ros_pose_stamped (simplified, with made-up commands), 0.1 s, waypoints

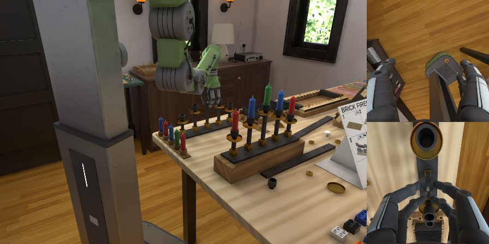R 537 -81 144, 1 0 -100, 44 90 1, 21, tips 18 -18 146, 18 19 146, -18 12 147, -18 -13 147. L 129 464 127, 0 0 -100, 70 -71 0, 126, tips 18 74 147, 18 -74 147, -18 -74 147, -18 74 147. Base. Camera -593 -709 599, 75 53 -40, 57 -82 -2
right_pose: {position: {x: 0.5370, y: -0.0811, z: 0.1440}, orientation: {x: 0.224, y: 0.975, z: 0.002, w: 0.003}}
right_gripper: {position: 0.0211}
right_thumb: {thumb_x: 0.0183, thumb_y: -0.0184, thumb_z: 0.1461}
right_index: {index_x: 0.0184, index_y: 0.0187, index_z: 0.1462}
right_middle: {middle_x: -0.0184, middle_y: 0.0121, middle_z: 0.1469}
right_ring: {ring_x: -0.0184, ring_y: -0.0133, ring_z: 0.1466}
left_pose: {position: {x: 0.1286, y: 0.4644, z: 0.1273}, orientation: {x: 0.926, y: 0.378, z: -0.001, w: 0.000}}
left_gripper: {position: 0.1261}
left_thumb: {thumb_x: 0.0184, thumb_y: 0.0740, thumb_z: 0.1466}
left_index: {index_x: 0.0184, index_y: -0.0741, index_z: 0.1465}
left_middle: {middle_x: -0.0184, middle_y: -0.0741, middle_z: 0.1465}
left_ring: {ring_x: -0.0184, ring_y: 0.0741, ring_z: 0.1465}
base: {forward: 0.0000, left: 0.0000, turn_left: 0.000}

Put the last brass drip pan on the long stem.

right_pose: {position: {x: 0.5366, y: -0.0809, z: 0.1723}, orientation: {x: 0.228, y: 0.974, z: 0.002, w: 0.004}}
right_gripper: {position: 0.0644}
right_thumb: {thumb_x: 0.0183, thumb_y: -0.0420, thumb_z: 0.1463}
right_index: {index_x: 0.0184, index_y: 0.0427, index_z: 0.1465}
right_middle: {middle_x: -0.0184, middle_y: 0.0402, middle_z: 0.1467}
right_ring: {ring_x: -0.0184, ring_y: -0.0395, ring_z: 0.1464}
left_pose: {position: {x: 0.1287, y: 0.4638, z: 0.1277}, orientation: {x: 0.926, y: 0.378, z: -0.001, w: 0.000}}
base: {forward: -0.0002, left: 0.0001, turn_left: 0.000}
